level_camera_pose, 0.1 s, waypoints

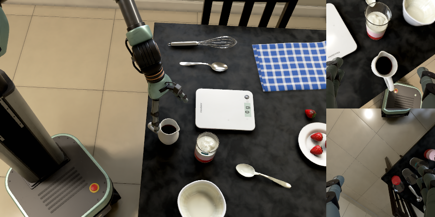R -253 779 -169, 0 100 0, 74 0 67, 126, tips 0 -75 146, 12 74 147, -12 74 147. L 27 1025 524, 30 88 -36, -60 -12 -79, 126, tips 0 75 145, 12 -74 147, -12 -74 147. Camera 1182, 0 89 46, 100 0 0
R437695208500600500574500567126t500500500i500500500m500500500 L507756381530588464440488421126t500500500i500500500m500500500

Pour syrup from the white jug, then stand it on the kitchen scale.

L503758382532586461441486421126
